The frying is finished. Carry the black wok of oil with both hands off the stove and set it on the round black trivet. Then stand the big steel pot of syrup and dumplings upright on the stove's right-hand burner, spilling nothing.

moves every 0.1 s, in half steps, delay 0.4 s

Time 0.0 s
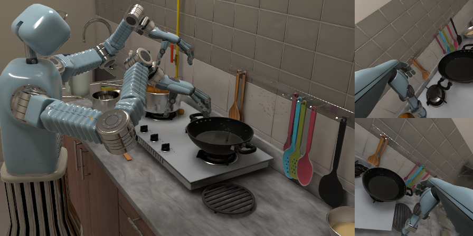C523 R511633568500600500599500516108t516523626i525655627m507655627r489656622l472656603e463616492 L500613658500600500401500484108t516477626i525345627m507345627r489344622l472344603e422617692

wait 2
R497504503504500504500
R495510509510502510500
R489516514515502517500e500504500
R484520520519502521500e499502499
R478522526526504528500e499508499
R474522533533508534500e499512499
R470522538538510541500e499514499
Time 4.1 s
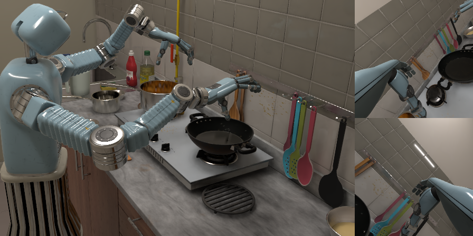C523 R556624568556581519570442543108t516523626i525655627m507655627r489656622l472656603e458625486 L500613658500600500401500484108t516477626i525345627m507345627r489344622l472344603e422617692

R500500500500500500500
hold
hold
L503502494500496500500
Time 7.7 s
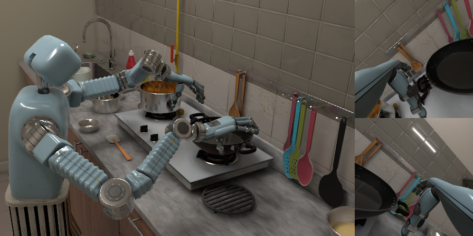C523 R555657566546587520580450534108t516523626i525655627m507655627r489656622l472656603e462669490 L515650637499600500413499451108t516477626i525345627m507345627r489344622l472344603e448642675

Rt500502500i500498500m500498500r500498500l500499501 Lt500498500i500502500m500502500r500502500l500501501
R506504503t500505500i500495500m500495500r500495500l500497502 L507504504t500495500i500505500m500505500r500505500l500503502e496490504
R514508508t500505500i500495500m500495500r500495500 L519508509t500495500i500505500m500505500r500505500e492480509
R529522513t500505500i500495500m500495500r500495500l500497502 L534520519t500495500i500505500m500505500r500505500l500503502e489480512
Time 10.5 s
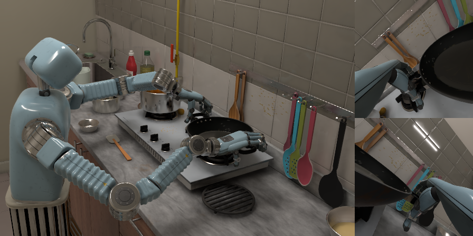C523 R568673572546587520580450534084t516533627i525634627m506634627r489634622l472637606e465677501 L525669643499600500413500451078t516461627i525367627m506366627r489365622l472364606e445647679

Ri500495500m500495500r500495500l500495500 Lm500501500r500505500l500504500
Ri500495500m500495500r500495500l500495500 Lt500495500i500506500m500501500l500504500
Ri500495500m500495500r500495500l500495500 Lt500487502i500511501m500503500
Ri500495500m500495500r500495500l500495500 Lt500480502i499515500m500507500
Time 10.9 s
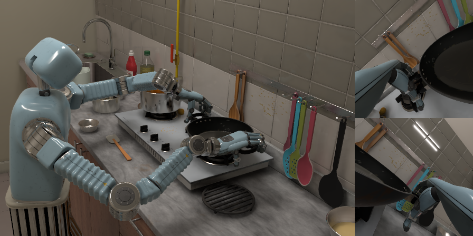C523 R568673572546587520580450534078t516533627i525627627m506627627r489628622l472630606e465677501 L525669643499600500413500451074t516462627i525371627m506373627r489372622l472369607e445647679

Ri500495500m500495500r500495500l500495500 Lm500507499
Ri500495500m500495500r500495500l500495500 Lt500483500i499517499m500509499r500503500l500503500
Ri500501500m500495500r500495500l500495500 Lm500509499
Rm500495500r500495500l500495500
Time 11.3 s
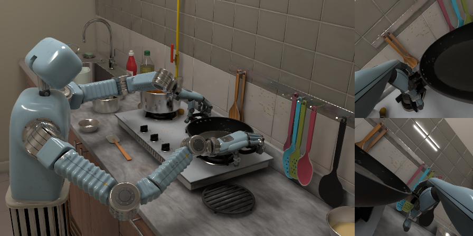C523 R568673572546587520580450534072t516533627i525621627m506621627r489621622l472624606e465677501 L525669643499600500413499451069t516459628i525373627m506374627r489377622l472374606e445647679

Ri500502500m500495500r500495500l500495500
Rm500495500r500495500l500495500
Rm500495500r500495500l500495500
Rm500495500r500495500l500495500
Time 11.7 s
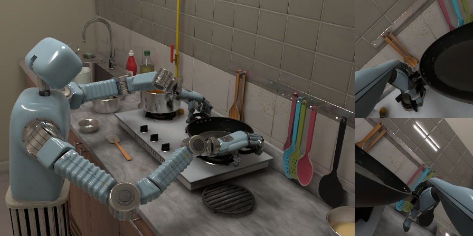C523 R568673572546587520580450534067t516533627i525617627m506615627r489615622l472617606e465677501 L525669643499600500413499451062t516453629i525373627m506377627r489379622l472377606e445647678

Rm500495500r500495500l500495500
Rm500495500r500495500l500495500
Rm501495500r500495500l500495500
Rm501495499r500495500l500495500
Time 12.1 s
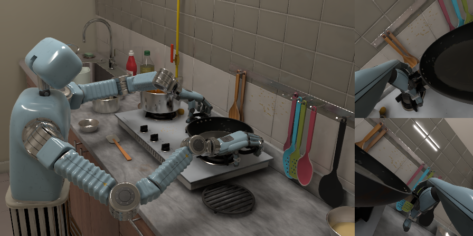C523 R568673572546587520580450534065t516533627i525619627m506610627r489609622l472611606e465677501 L525669643499600500413499450062t516453629i525373627m506377628r489379622l472377606e445647678

Rm500494499r500495500l500495500
Rt500505501i500496500m500498499r500506500l500507500
Rt500513502i499491499m500496498
Rt500521502i499487498m500494497
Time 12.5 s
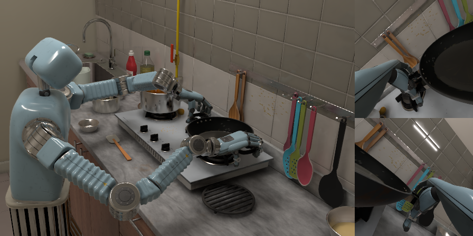C523 R568673572546587520580450534063t516532627i525619627m506606628r489602622l472604606e465677501 L525669643499600500413499451062t516453629i525373627m506377628r489379622l472377606e445647678

R497494500t500518502m500492497 L499494499
R496490499t500516501i499486498m499488497r500498500l501497500 L497490497
R494478497i499485498m499487497 L493480496499502499500
R490466496500500503500 L489468495
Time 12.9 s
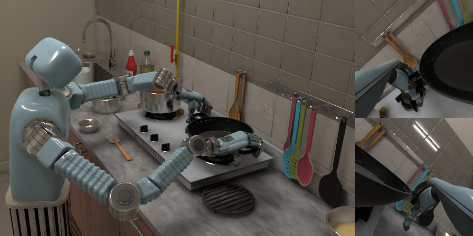C523 R568673572546587520580450534058t517536627i525616627m507605628r489604622l472608606e465677501 L525669643499600500413499451062t516453629i525373627m506377628r489379622l472377606e445647678

R486458495499500504500l500499500 L489460495501502499500
R486458495 L489458495
R489466495499502504500 L491466495
R491476497 L493478496500502497500
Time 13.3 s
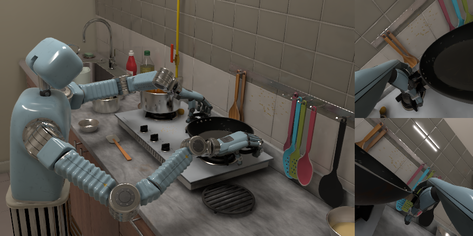C523 R568673572546586520579449534046t516547629i525615627m506604627r489605622l473607606e465677500 L525668643498600499413497450062t516453629i525373627m506377628r489379622l472377606e445647678

R494486500499500504500 L494486497
hold
R496494499
hold
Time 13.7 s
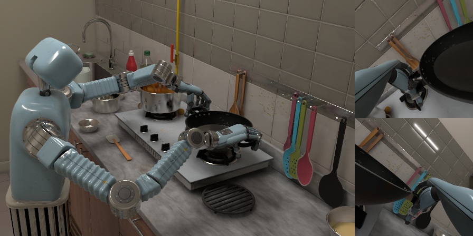C523 R566665570546587519580450534046t516547629i525614627m506604627r489604622l473606606e466674499 L523661642497600499413497451062t516453629i525373627m506377628r489379622l472377606e446643677

hold
R497494497 L497494497
R498494493m500490498 L497494492
R500494486 L497496483
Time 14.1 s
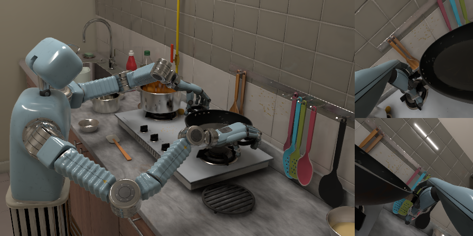C523 R566664570545587519580451534045t516547629i525614627m506604627r489604622l473606606e466673498 L523660641497600498413496451062t516453629i525373627m506377628r489379622l472377606e446643677

R502496477500498503500 L499496475503500497500e510496490
R505496469500496503500 L499494463503498497500e515484481
R507496460499496504500 L497494453e518476475
R510492452499496504500 L498494443501498496500e518468473
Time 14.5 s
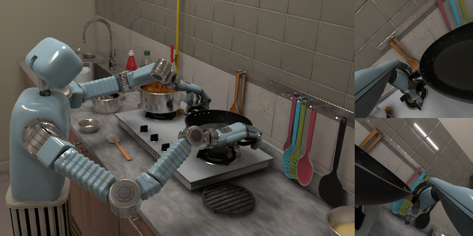C523 R566664570545587519580451534045t516547629i525614627m506604627r489604622l473606606e466673498 L523660641497600498413496451062t516453629i525373627m506377628r489379622l472377606e446643677

R510496446499496504500 L498496438501496496500e522460463
R514496439499496504500 L501494429501496496500e523456456
R514496433499494504500 L501494424501496496500e525452444
R514496433500494503500 L499496422501496496500e522452441
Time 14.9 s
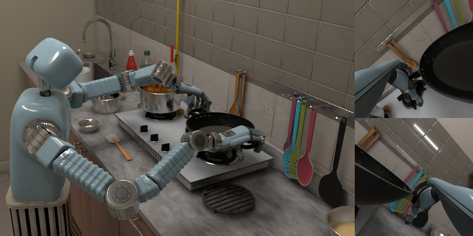C523 R568665563545587520579451536045t516547629i525614627m506604627r489604622l473606606e464671494 L523661633497600499414497449062t516453629i525373627m506377628r489379622l472377606e450640672

R514496433500494503500e487472476 L499496422501496496500e519454436
R515496435499494504500e493476487 L499496422503496497500e516456430
R515494435500494503500e496488496 L499496422503496497500e514456425
R512502435499494504500e502502504 L499502425501496496500e514470427
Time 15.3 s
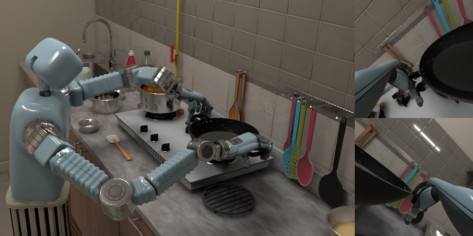C523 R571665550544587522578451540045t516547629i525614627m506604627r489604622l473606606e461665487 L524661618497600498417497445062t516453629i525373627m506377628r489379622l472377606e455631662

R514506436499494504500e505504510 L499506425503496494500e511476425
R514514439499494504500e509506517 L499514428503496494500e509486423
R514520439499496501500e512506519 L501520429501496496500e508502425
R511532447497496503500e512504522 L500530436501496496500e508518433
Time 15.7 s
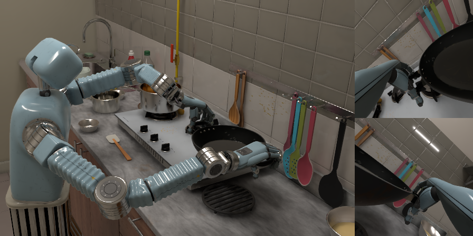C523 R575666536543587525575450543045t516547629i525614627m506604627r489604622l473606606e460662484 L525662601497600499419497441062t516453629i525373627m506377628r489379622l472377606e459621646

R510538457499496504500t500509500m501491499e516500526 L500538448e507526443
R508542469499496504500e515498525 L499544460501500496500e507528457
R504546479e513500521 L498546473501500496500e505528469
R500544489e509502517 L498544484e505528480
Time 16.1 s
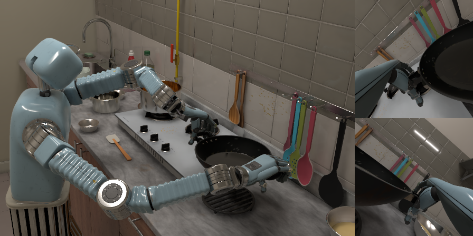C523 R579670522542586527573450546045t516547629i525614627m506604627r489604622l473606606e461666487 L525666585498600499422498437062t516453629i525373627m506377628r489379622l472377606e462619629

R497540494497498503500e507502515 L497540492503502494500e504524490
R496534499e506500514 L497534497e503520494
R496528502e506500511 L497530500e503518497
R497520503e505496510 L497522500e501514499
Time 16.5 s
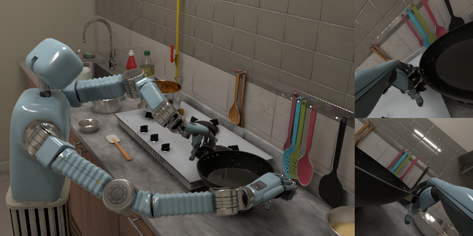C523 R582681514541586529572450547046t516547629i525614627m506604628r489604622l473606606e465668492 L526677575498600499424498435062t516453629i525373627m506377628r489379622l472377606e463625619

R496518504e506496508 L496516502e501510499
R494508503e506494506 L496508502e501506499
R496502502e503494503 L497502500e500504497
Re504492501 L497500500e500502497
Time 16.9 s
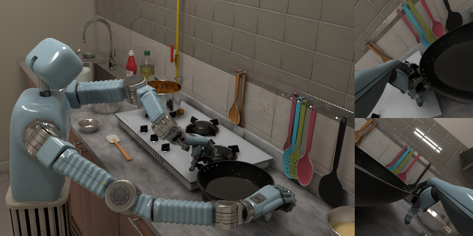C523 R582690512542586529572449548046t516547629i525614627m506604629r489604622l473606606e466670495 L526686574499600499424499435062t516453629i525373627m506377628r489379622l472377606e464631618

Le500500497
hold
hold
R497502503497498500500t500505500i499491500m500493499 L497504500501500499500t500491500i499512500m501504499
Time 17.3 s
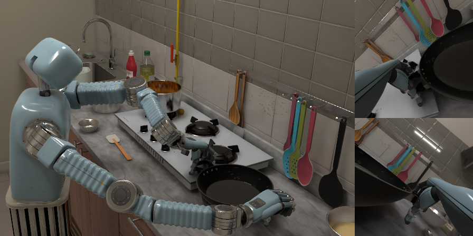C523 R582693513542586529572449547046t516547629i525614627m506604629r489604622l473606606e466670497 L526689574500600499424499435062t516453629i525373627m506377628r489379622l472377606e464633618

Rt500501500i500498500m500498500 Lt500498500i500503500m500501500
Rt500499501i500501500m500501500r500502500l500502500 L499502501501502499500t500501500i500499500m500498500r500498500l500498500
Rt500497499i500503499m500503499r500504500l500504500 Lt500503500i500497500m500497500r500496500l500496500
Rt500493499i500508500m500508499r500509500l500509500 Lt500506500i500492500m500491500r500491500l500491500
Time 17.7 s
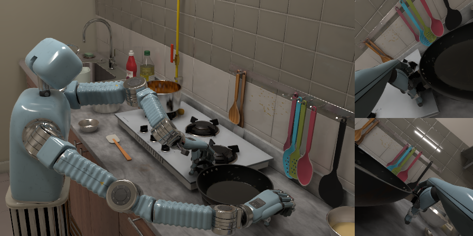C523 R582693513542586529572449547046t516547629i525614627m506604629r489604622l473606606e466670497 L526689574500600499424499435062t516453629i525373627m506377628r489379622l472377606e464633618

Rt500482498i500527499m500526499r500531500l500530500 Lt500513500i500485499m500479498r500480499l500477500
Rt501477496i499530498m500539498r500530501l500537500 L499500501t500517496i500484499m500480499
Rt500481497i499519499m500529499 Lt500510497i500492500m501489499r500488500
R499500499t500492498i499504500m500514498r500513499 Lt500501500r500494501
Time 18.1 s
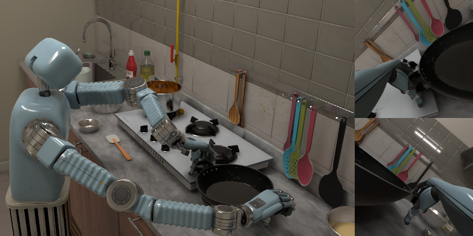C523 R582693513542586529571449548050t516546630i526617627m506607629r489606622l472608606e467670497 L526689574499600499424499435067t516456629i525370627m506375628r489378622l472375607e464633617

Ri500498501m500502499 Lt500495501
R497496497t500502501 L499496501t500496500m500501500
R493486496t500506500i500499500m500499500 L499484501
R486472492t500507500i500499500 L499468501
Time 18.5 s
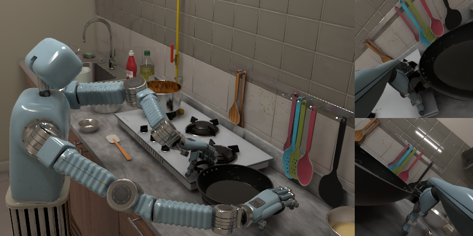C523 R582694513542586528571450549106t516523626i525647626m506644628r489637623l472646606e467670497 L526690574500600500424500435102t516472626i525354627m506354627r489358622l472352607e464633618

R478454485t500507501e473498455 L499448499
R474448484t500505500 L499440499
R478458488t500504500 L499450501
R487474493t500504498 L499470501
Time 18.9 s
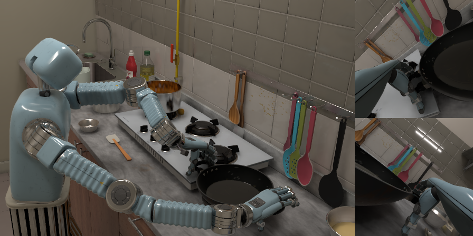C523 R581693513542587528571450549105t516524627i525645627m506645627r489645623l472648606e466670496 L526689574500600500424500435096t516468627i525355627m507355627r489354623l472352607e464632618

R494488497 L501486501
L500496500
hold
hold
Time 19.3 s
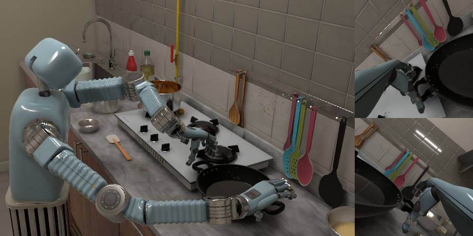C523 R576683509542587528572450549098t516530628i525645627m506645627r489645622l472648606e460670487 L526678574500600500424500435096t516467627i525355627m507355627r489354623l472352607e463627618

hold
hold
R499498501
hold
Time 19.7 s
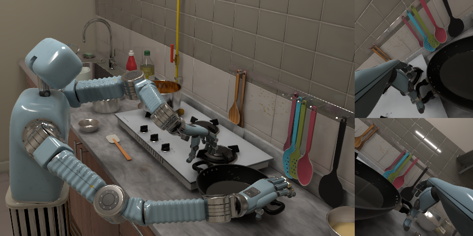C523 R576682509542586528571450549095t516534626i525645627m506645627r489645622l472648606e459669486 L526676574500600500424500435096t516467627i525355627m507355627r489354623l472352607e463626618

hold
hold
R499494501 L499496501
R499486501e500494506 L499486501e499498501
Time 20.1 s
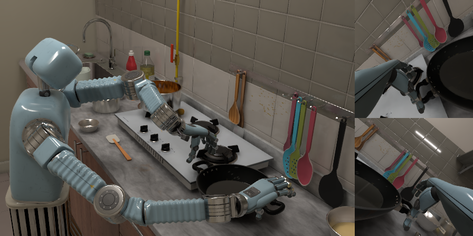C523 R576682509542586528571450549095t516534626i525645627m506645627r489645622l472648606e459669486 L526676574500600500424500435096t516467627i525355627m507355627r489354623l472352607e463626618

R497474500e502484513 L499476501e497496500
R497466500e502472516 L497468500e496490499
R497460500e502464516 L497462500e494484497
R499454501e503458514 L499454501e494478497
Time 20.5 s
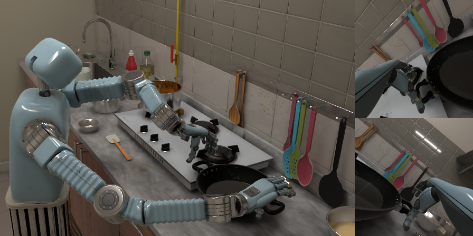C523 R576681509542586528571450549095t516534626i525645627m506645627r489645622l472648606e459669486 L526676574500600500424500435096t516467627i525355627m507355627r489354623l472352607e463626618

R499448501e503454514 L499448501e494476497
R499450501e503452514 L499452501e493474496
R500456500e502452513 L499458501e493472496
R500460500e502454510 L499460501e493472496
